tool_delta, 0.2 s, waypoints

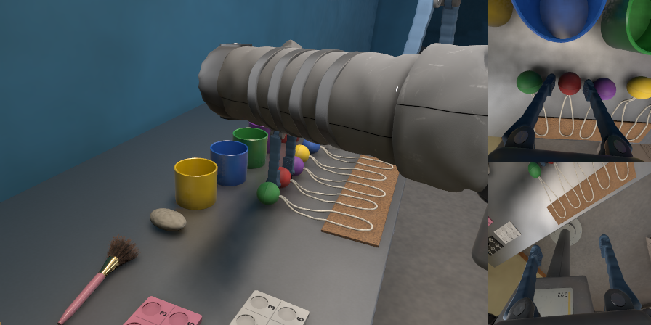R 307 136 689, 0 100 0, 72 0 69, 124. L 104 419 854, 0 100 0, 50 0 87, 61. Camera 455, 2 42 91, 100 -5 0

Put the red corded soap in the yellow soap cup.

L500500503500500500500
